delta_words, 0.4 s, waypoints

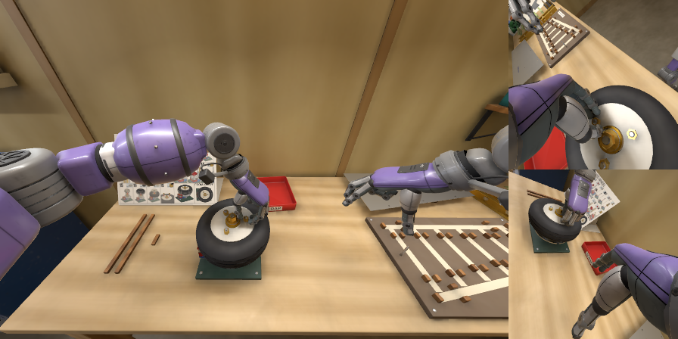R 266 290 252, 0 100 0, -71 0 71, 96, tips 15 -12 123, 23 106 124, 6 106 125, -10 40 66. L -22 364 307, -26 97 3, -96 -26 11, 17, tips 15 -31 124, 23 -63 125, 7 -64 125, -10 -40 66. Base. Head 0 34. Camera 1360, 0 56 83, 100 0 0

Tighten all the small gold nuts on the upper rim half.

R right 0t500500500i500500500m501500500r500500500 L left 1 up 2 away 3 ccw 16 open 8t500506501i501497502m501498501r500500500
